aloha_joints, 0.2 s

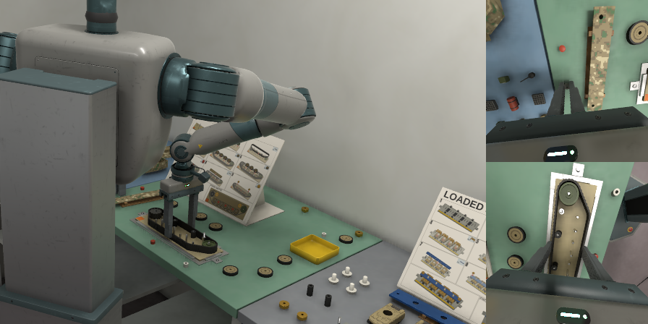R joints 77 17 -119 109 -116 65 -139, 448 -39 831, 0 0 -100, -87 49 0, 76. L joints 68 36 -98 77 -104 66 17, 650 268 815, 0 0 -100, -49 -87 0, 12. Torso joints 846. Base. Camera -1062 -639 1658, 90 25 -35, 30 -95 8
[1.185, 0.623, -1.704, 1.345, -1.819, 1.157, 0.289, 0.10, 1.338, 0.296, -2.082, 1.909, -2.020, 1.128, -2.427, 0.59, 0.846, 0.000, 0.000, 0.000]

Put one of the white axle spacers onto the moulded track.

[1.185, 0.623, -1.704, 1.344, -1.819, 1.157, 0.288, 0.00, 1.339, 0.294, -2.081, 1.908, -2.017, 1.128, -2.428, 0.71, 0.846, 0.000, 0.000, 0.001]
